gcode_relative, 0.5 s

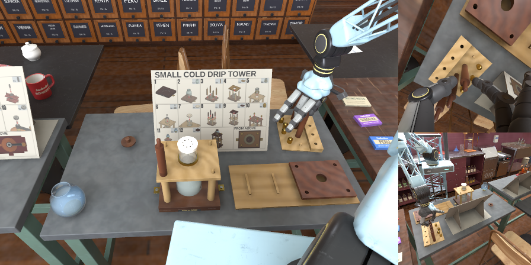R 746 -131 122, -1 0 -100, -65 76 0, 33, tips 0 -29 176, 30 125 157, 0 27 178, -30 125 157. Camera -33 167 765, 70 9 -71, 13 -99 1

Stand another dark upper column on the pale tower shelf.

G91 G1 X-0.4 Y0.1 Z-2.5 A0.0 B0.0 C0.0 S23.0
M100 (thumb) 0.0 5.1 -0.1
M100 (middle) 0.0 -5.3 -0.1
